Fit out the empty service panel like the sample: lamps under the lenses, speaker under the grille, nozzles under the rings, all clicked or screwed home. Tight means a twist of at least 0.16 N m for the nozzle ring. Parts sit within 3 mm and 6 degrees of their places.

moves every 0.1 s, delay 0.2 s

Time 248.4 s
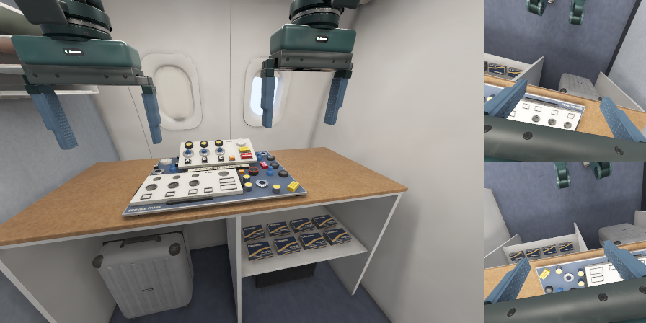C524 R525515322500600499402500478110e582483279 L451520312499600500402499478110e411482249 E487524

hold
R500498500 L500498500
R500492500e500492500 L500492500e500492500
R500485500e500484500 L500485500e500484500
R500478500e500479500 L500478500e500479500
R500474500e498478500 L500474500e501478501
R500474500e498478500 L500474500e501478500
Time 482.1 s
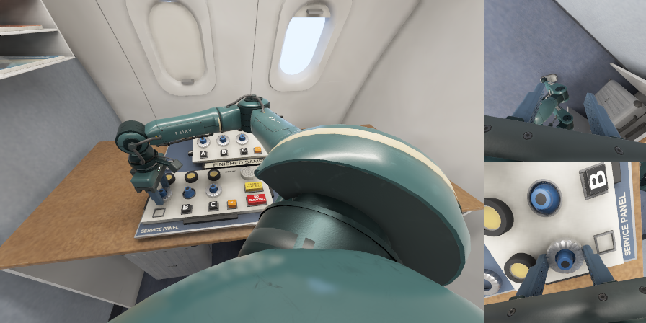C542 R437608329500600500496500400052e507551354 L394573168499600500446500584060e439539111 E443542

R500500500500554500500
R500500500500558500500
R500500500500559500500
R500500500500558500500
R500500500499555500500e500500500
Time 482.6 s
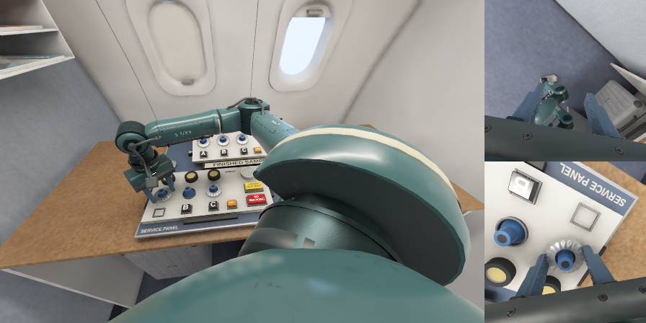C542 R437608329501600500416501445052e507553354 L394573168499600500446500584060e439539111 E443542

R500500500499542500500
R500500500500529500500
R500500500500521500500
R500500500500519500500
R500500500500519500500
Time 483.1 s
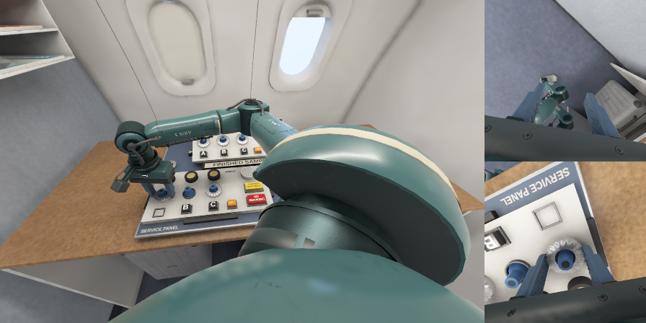C542 R437608329501600500401501511052e507553354 L394573168499600500446500584060e439539111 E443542

R500500500500522500500
R500500500500535500500
R500500500500549500500
R500500500500556500500
R500500500500558500500
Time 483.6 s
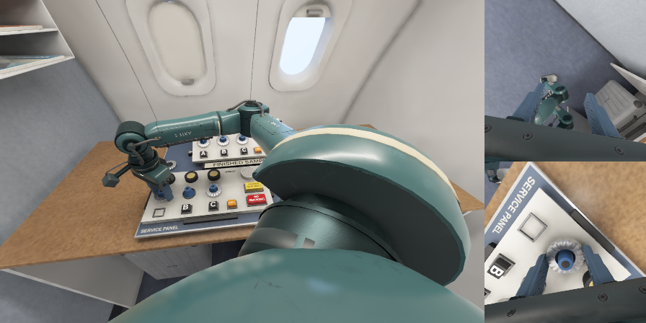C542 R437608329501600500422501563052e507555354 L394573168499600500446500584060e439539111 E443542

R500500500500559500500
R500500500500558500500
R500500500500558500500
R500500500500558501500
R500500500500559501500e501501500
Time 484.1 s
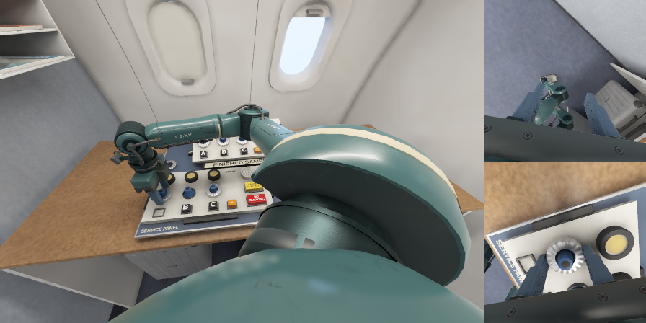C542 R437608329501600500516500599052e507557353 L394573168499600500446500584060e439539111 E443542

R500500500500559500500
R500500500499559500500
R500500500499558500500
R500500499499557500500
R500500499500558500500
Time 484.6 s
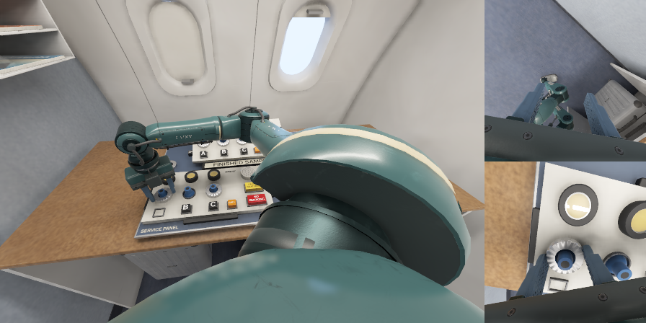C542 R437608329501600500594499535052e507559353 L394573168499600500446500584060e439539111 E443542

R500500499500558500500
R500500499500557501500
R500500500499552501500
R500500500499542501500
R500500500500525500500
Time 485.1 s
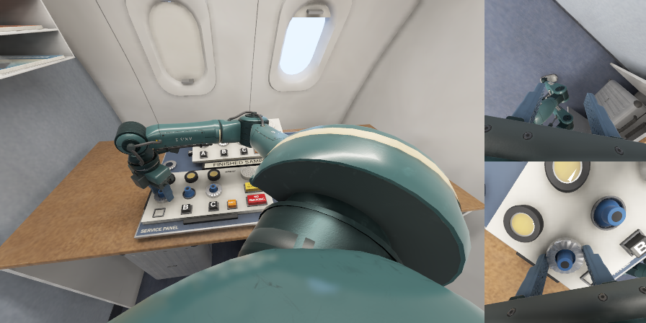C542 R437608329501600500579499439052e507562352 L394573168499600500446500584060e439539111 E443542

hold
R500500500500502500500
hold
hold
R500500500500500500510
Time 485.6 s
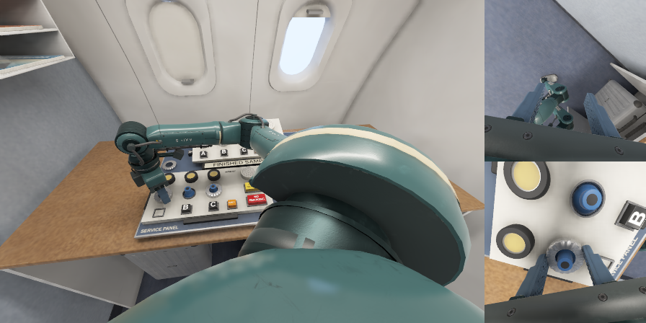C542 R437608329501600500563499422052e507563352 L394573168499600500446500584060e439539111 E443542

hold
hold
hold
R500500500500497500500
R500500500500483500500
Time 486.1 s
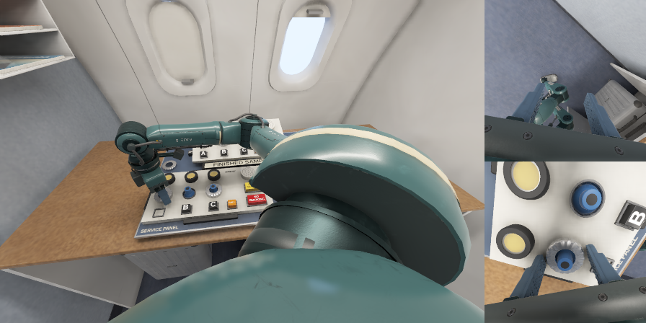C542 R437608329501600500563499422062e507563352 L394573168499600500446500584060e439539111 E443542

R500500500501466500500
R500500500501452500500
R500500500500445500500
R500500500500441500500
R500500500500440500500e500492502
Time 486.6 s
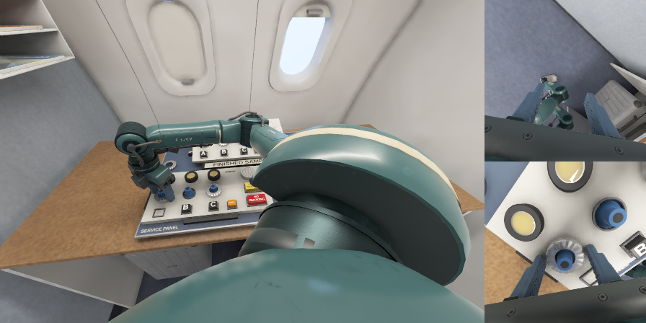C542 R437608329501600500597499475062e507562352 L394573168499600500446500584060e439539111 E443542

R500500500500440500500
R500500500500441500500
R500500500500447500500
R500500500500457500500
R500500500500474500500
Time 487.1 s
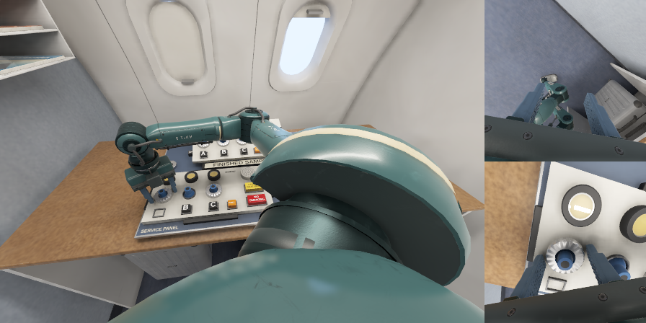C542 R437609329501600500570499572062e507559353 L394573168499600500446500584060e439539111 E443542

hold
hold
hold
R500500500500500500460
R500500500500500500460
R500500500500500500460
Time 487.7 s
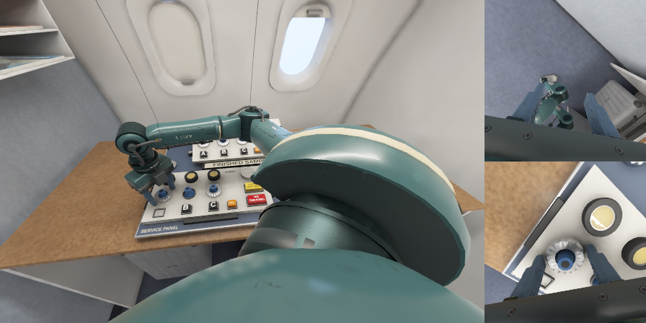C542 R437609329501600500552500586062e507558353 L394573168499600500446500584060e439539111 E443542

R500500500500500500490
R500500500500508500490
R500500500500522500490
R500500500500536500500
R500500500500546500500
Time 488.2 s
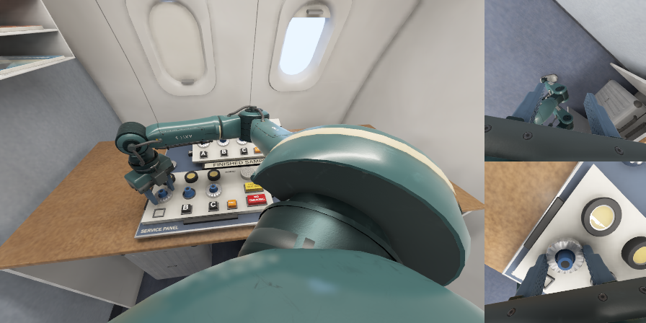C542 R437609329501600500558500581052e507558353 L394573168499600500446500584060e439539111 E443542

R500500500500548500500
R500500500500543500500
R500500500500536500500e500500500
R500500500500530500500
R500500500500526500500
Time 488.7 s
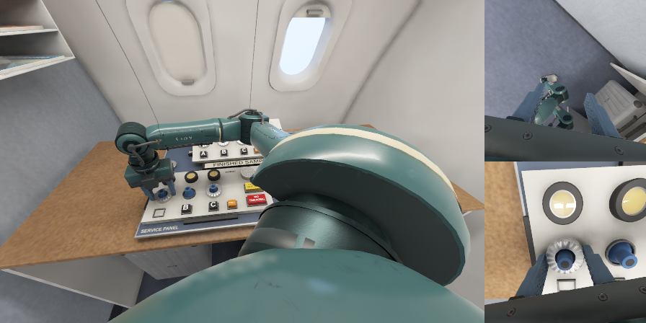C542 R437609329501600500598499518052e507560352 L394573168499600500446500584060e439539111 E443542

R500500500500523500500
R500500500500519500500
R500500500500515500500
R500500500500510500500
R500500500500505500500
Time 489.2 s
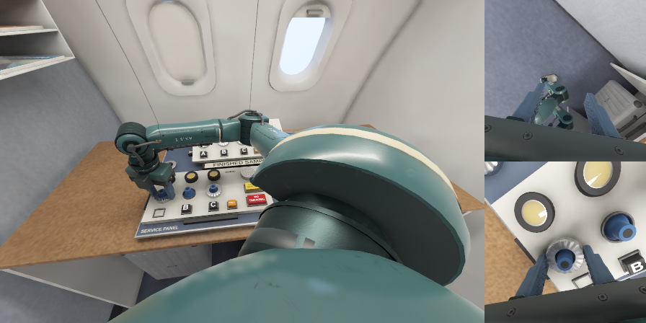C542 R437609329501600500597499476052e507561352 L394573168499600500446500584060e439539111 E443542

hold
hold
R500500500500501500510
hold
hold
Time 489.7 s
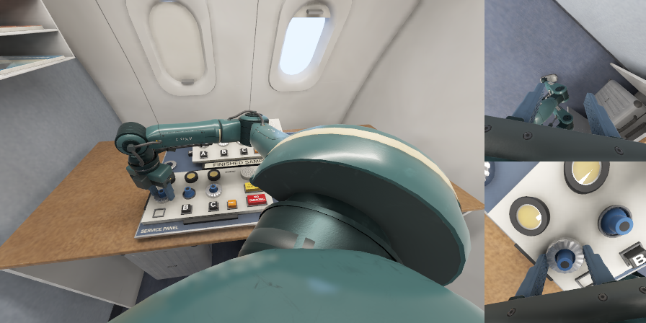C542 R437609329501600500595499470055e507561352 L394573168499600500446500584060e439539111 E443542

hold
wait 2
R500493500500500500503
R500486501
R499480503
R499480506500498500500
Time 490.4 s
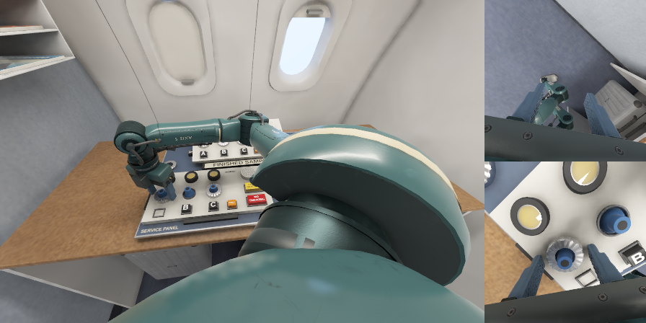C542 R437606329501600500595499470065e507560352 L394573168499600500446500584060e439539111 E443542

R497485512500490500500
R496491517500480500500
R495495520500469500500
R495497519500461500500
R495498518500457500500
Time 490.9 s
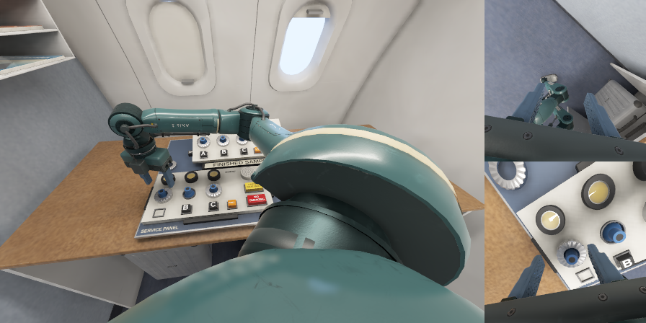C542 R435599336501600500600499496065e507556353 L394573168499600500446500584060e439539111 E443542

R496498517501456500500
R496499516501456500500
R496500516500455500500
R496500515500456500500
R496500514500456500500
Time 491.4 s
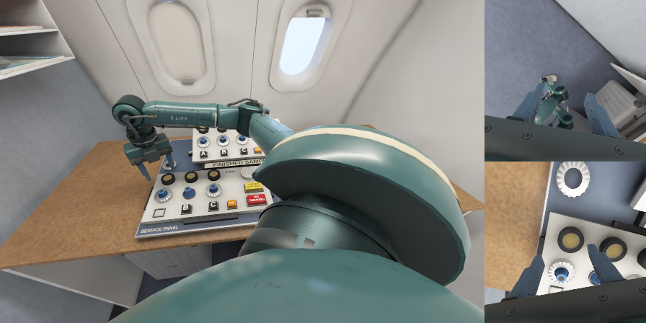C542 R433598345501600500573499568065e506554354 L394573168499600500446500584060e439539111 E443542

R496500514500455500500
R496501514500455500500
R497501514500456500500
R497501514500456500500
R496501514500455500500
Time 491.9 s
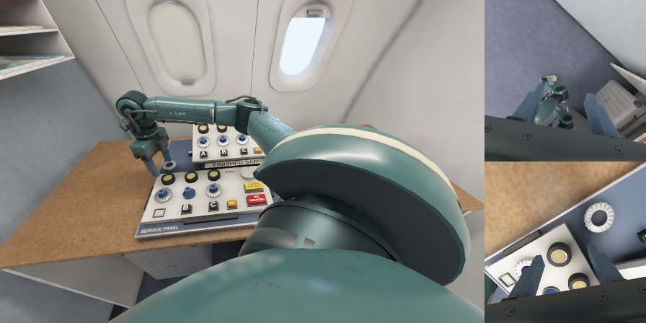C542 R431599352501600500502500600065e505552354 L394573168499600500446500584060e439539111 E443542

R496501514501455500500
R496501515501455501500
R496502516500456500500
R496503517500457500500
R495504517500458500500
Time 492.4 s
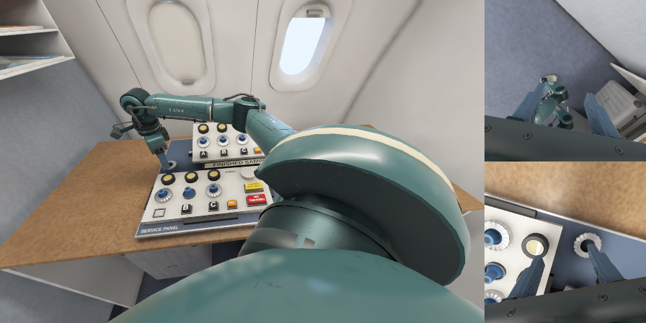C542 R429599360501600500429501570065e503550353 L394573168499600500446500584060e439539111 E443542

R496504516500464500500
R496505515500471500500
R497505512501480500500
R498505508501488500500
R499503505500495500500
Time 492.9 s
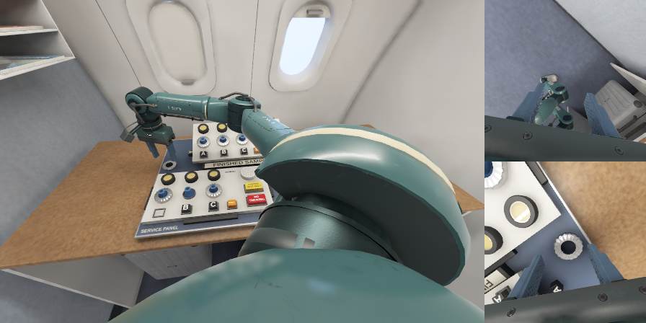C542 R427602368501600500402501519065e500550352 L394573168499600500446500584060e439539111 E443542

hold
hold
hold
R500508500
R500516500
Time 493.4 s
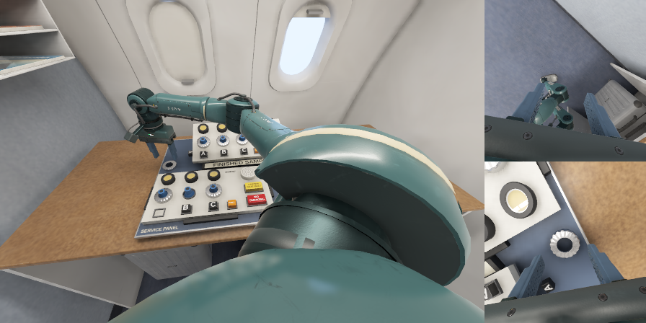C542 R427603369501600500401501515065e499550352 L394573168499600500446500584060e439539111 E443542

R500522499
R500523499
R500519500
R500513500
R500506500
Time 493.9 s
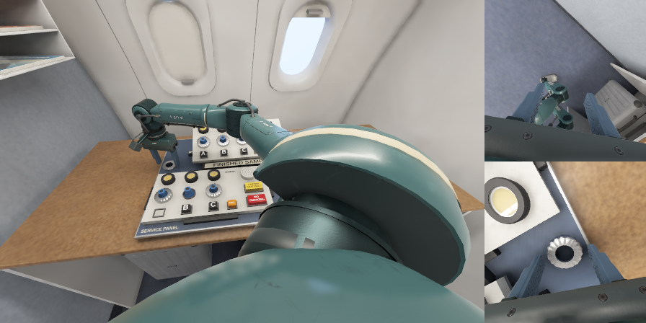C542 R427612369501600500401501515065e499554351 L394573168499600500446500584060e439539111 E443542

hold
hold
R500500500500500500460
R500500500500500500460
R500500500500500500460
R500500500500500500460
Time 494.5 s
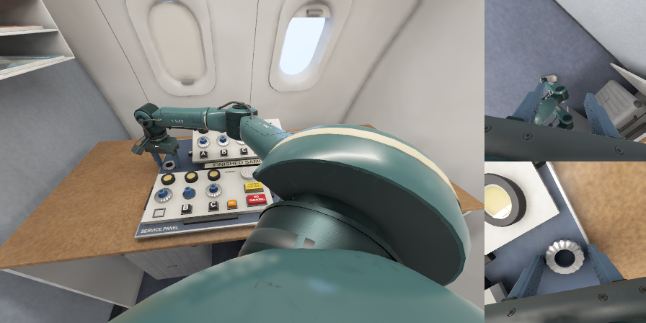C542 R427614369501600500401501515059e499555351 L394573168499600500446500584060e439539111 E443542

R500500500500500500490
R500500500500500500490
R500500500500500500490
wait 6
R500494500
R501486499500499500500
R503478496500498500500
R507474491500495500500
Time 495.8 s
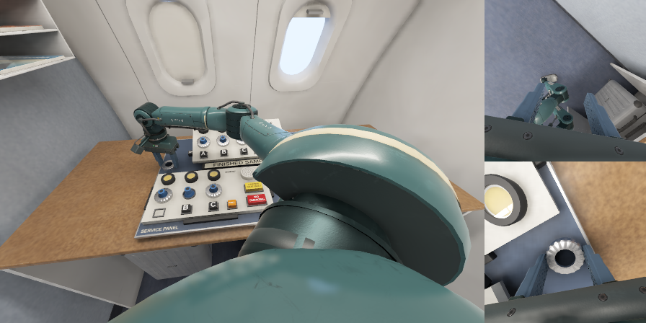C542 R427611369501600500401501514052e499554351 L394573168499600500446500584060e439539111 E443542

R515475482500485500500
R521479474500473500500
R524484471500464500500
R523489471499461499500
R522493472499459499500
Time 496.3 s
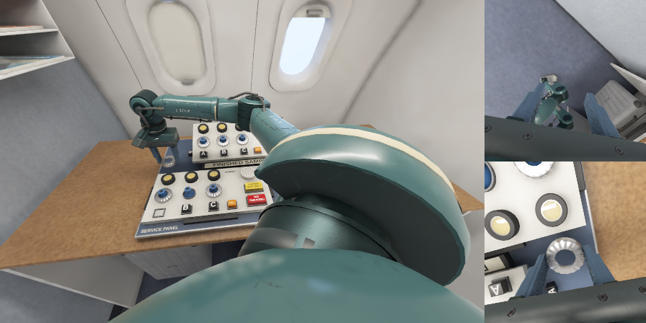C542 R435600359500600501402500479052e510550355 L394573168499600500446500584060e439539111 E443542

R522495473500459499500
R523497472500459500500
R523498472500460500500
R523500472499462499500
R522502472499465499500
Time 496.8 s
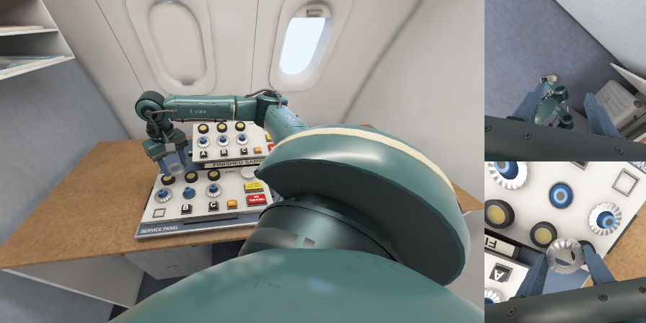C542 R447597344500600501442501418052e520549357 L394573168499600500446500584060e439539111 E443542

R520504474500471499500e513497501
R518505478500479500500
R512506486500488500500
R506507493
R502505497
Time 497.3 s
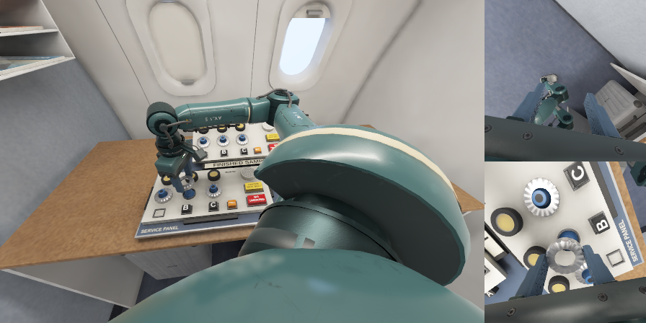C542 R457599332500600500485501401052e527548357 L394573168499600500446500584060e439539111 E443542

R501503499500500500500
R500501500
hold
hold
R499503500
R499506500
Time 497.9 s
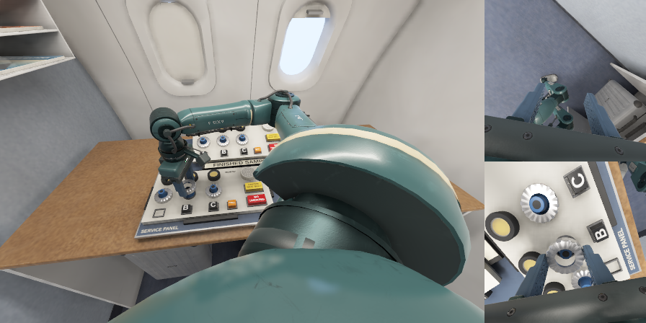C542 R457601332501600500486501401052e527549357 L394573168499600500446500584060e439539111 E443542

R499509500
R499511500
R499511500
R500510500
R500507500
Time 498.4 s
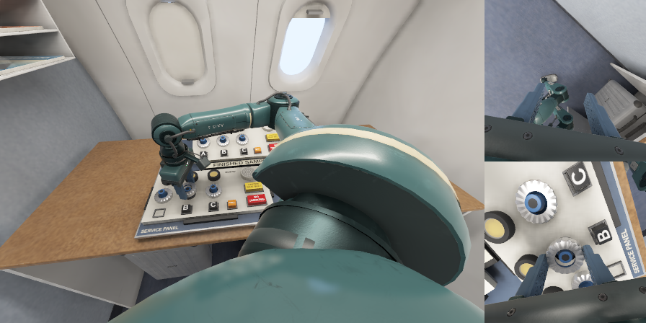C542 R457606332501600500486501401052e527551357 L394573168499600500446500584060e439539111 E443542

R500505500
R500504500
R500503500
hold
hold
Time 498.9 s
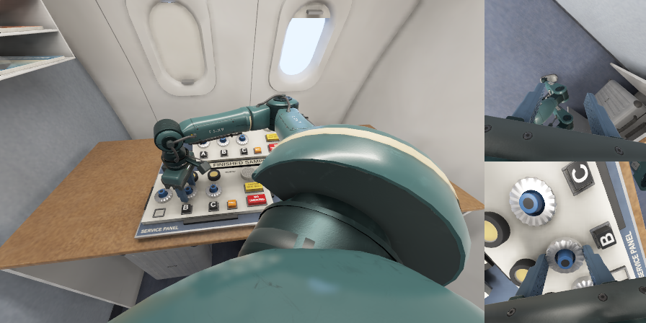C542 R457608332501600500486500401052e527552357 L394573168499600500446500584060e439539111 E443542

R500502500500517500500
R500502500500535500500
R500502500499549500500
R500502500499557500500
R500502500500561500500
R500502499500558500500e499501500
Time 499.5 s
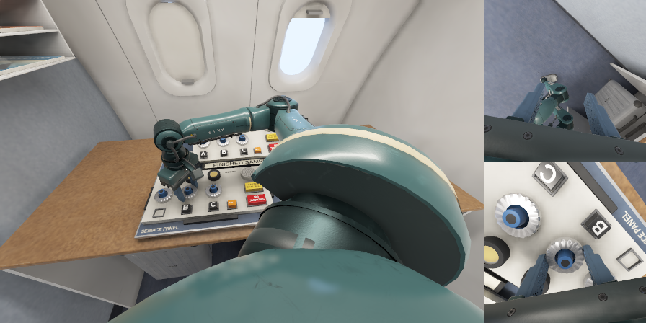C542 R457608332501600500438501422052e527553357 L394573168499600500446500584060e439539111 E443542

R500502499500545501500
R500502499500530501500
R500502499499522500500
R500502499499521501500
R500502499500521501500
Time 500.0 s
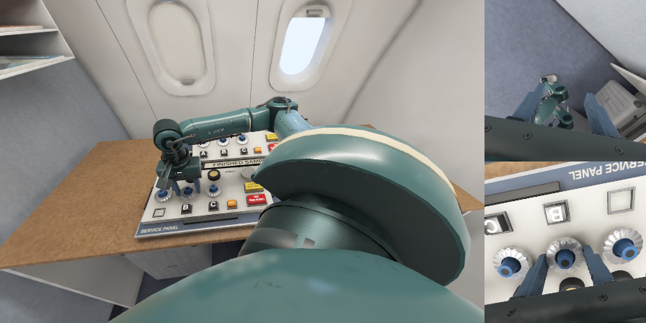C542 R457608332501600501401501490052e527553356 L394573168499600500446500584060e439539111 E443542

R500502499500523500500
R499502499500536501500
R499502499500552501500
R499502499500560501500
R499502499500561501500e501501500
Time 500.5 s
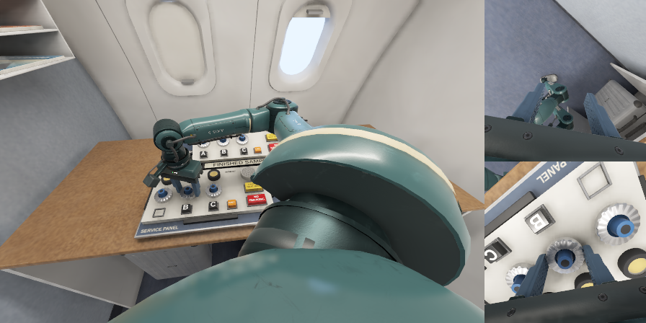C542 R457608332501600500409501541052e527554356 L394573168499600500446500584060e439539111 E443542

R499501499500561501500
R499501500500558501500
R499501500500545501500
R499501500500531501500
R499501500500523501500
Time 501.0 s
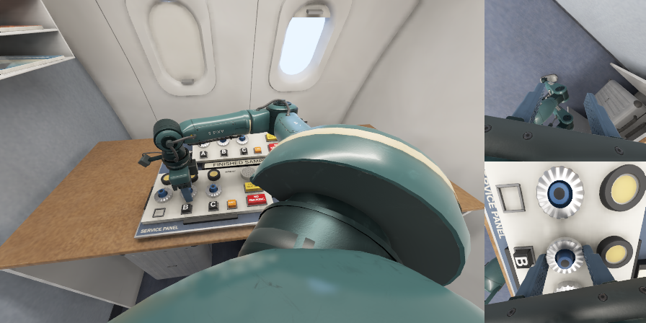C542 R457608332501600500491500600052e527555356 L394573168499600500446500584060e439539111 E443542

R499501500500520500500
R499501500500520500500
R499501500500523500500
R499501500500537500500
R499501500500552501500
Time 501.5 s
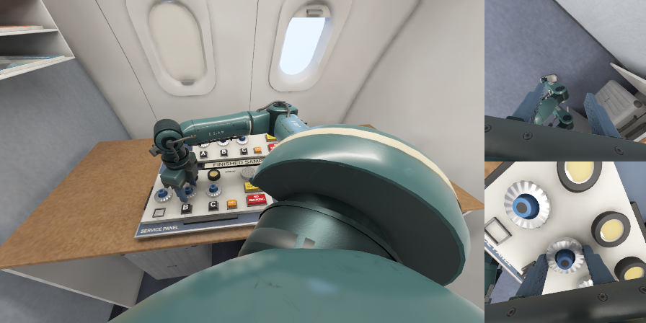C542 R457608332501600500531500595052e527556356 L394573168499600500446500584060e439539111 E443542

R499501500500560500500e500501500
R499501500500561500500
R499501500500561500500
R499501500500558500500
R500501501500545500500
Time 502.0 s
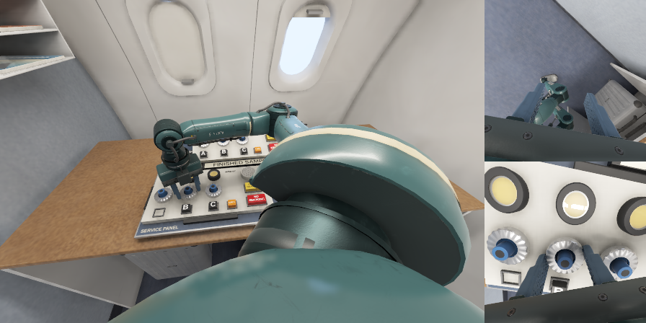C542 R457608331501600500595499530052e527557356 L394573168499600500446500584060e439539111 E443542

R500501501500530500500
R500501501500522500500
R500501500500521500500
R500501500500520500500
R500501500500521500500
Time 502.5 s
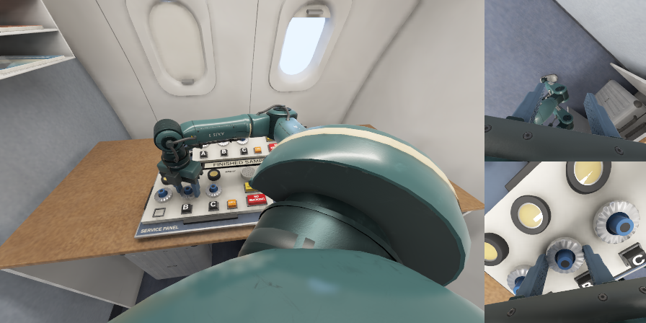C542 R457608331501600500594499465052e527559355 L394573168499600500446500584060e439539111 E443542

R500501500500529500500
R500501500500535500500e500499500
R500501500500524500500
R500501500500509500500
hold
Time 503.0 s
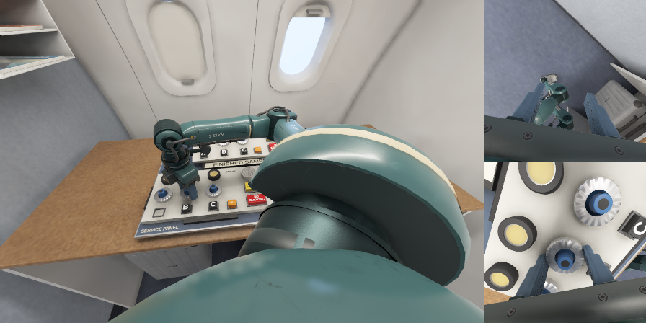C542 R457608331501600500566499425052e527559355 L394573168499600500446500584060e439539111 E443542

hold
R500501500500500500510
hold
R500500500
hold
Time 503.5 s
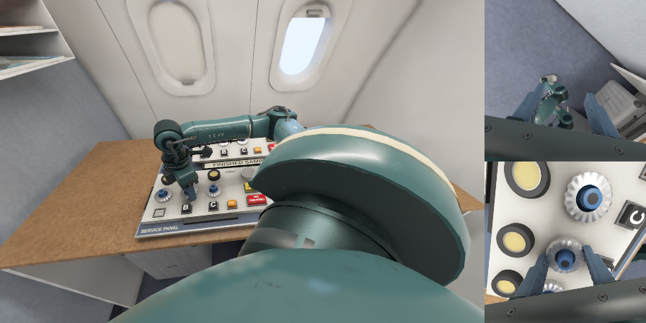C542 R457609331501600500563499423061e527559355 L394573168499600500446500584060e439539111 E443542

R500499500500491500500
R500499500500475500500
R501499500500460500500
R500500500500449500500
R500500500500444500500
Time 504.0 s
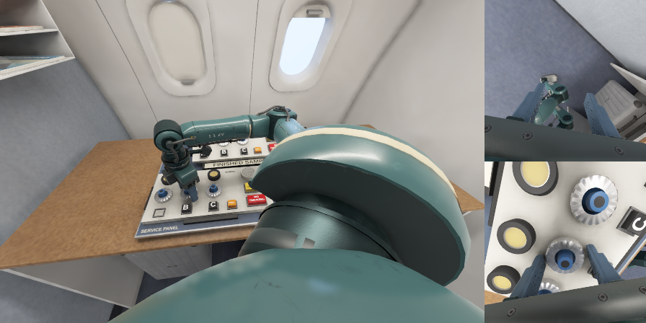C542 R457608331501600500580499440062e527559355 L394573168499600500446500584060e439539111 E443542

R500500500500442500500
R500500500500441500500
R500500500500441500500
R500500500500442500500
R500500501500442500500e502494502
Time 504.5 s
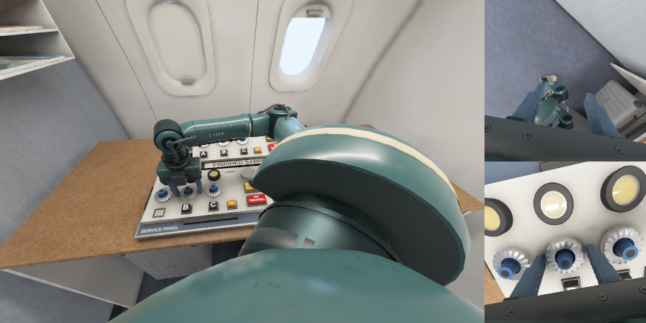C542 R457608331501600500593499536062e527558356 L394573168499600500446500584060e439539111 E443542

R500500501500442501500
R500500500500442501500
R500500499500442500500
R500500500500442500500
R500500500500442500500
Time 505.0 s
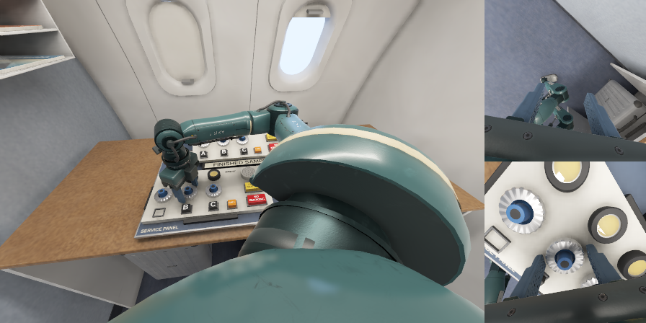C542 R457608331501600500514500599062e527555356 L394573168499600500446500584060e439539111 E443542

R500500500500442500500
R500500500500442500500
R500500500500442500500e499493501
R500500500500442500500
R500500500500441500500
